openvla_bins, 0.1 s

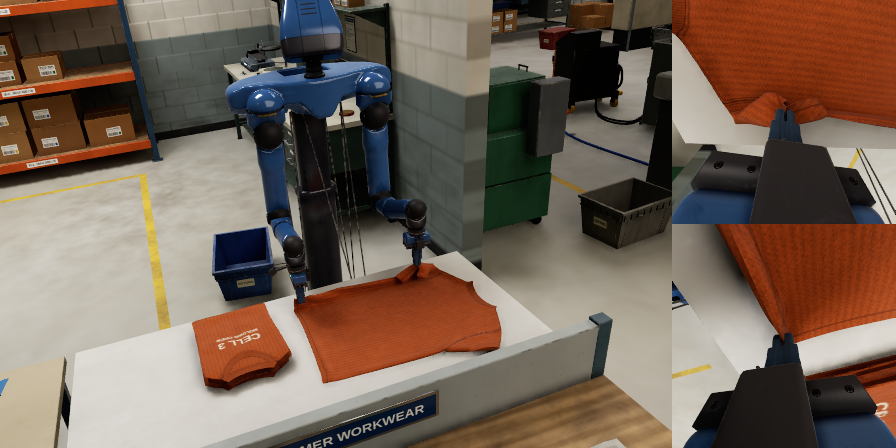R -130 280 2081, 10 90 42, 24 38 -89, 4. L 312 144 2152, 8 89 44, -98 16 -15, 2. Base. Camera 2022, -8 -89 -45

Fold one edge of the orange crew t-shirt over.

128 128 127 128 128 128 15 128 128 127 128 128 128 4 128 128 128
